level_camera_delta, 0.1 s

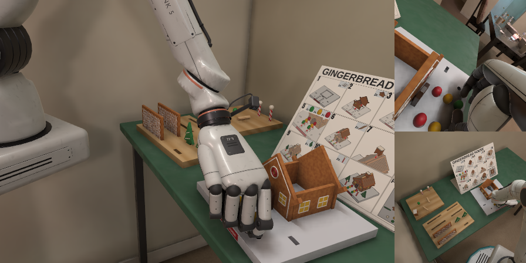R 91 379 471, 1 100 -1, 39 -2 -92, 16, tips 24 40 155, 25 93 156, 9 62 105, -14 57 93, -31 56 84. Base. Camera 1181, 1 37 93, 100 -3 0

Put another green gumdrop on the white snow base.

R500484502t500500500i500500500m500500500r500500501l501499501 B500500500
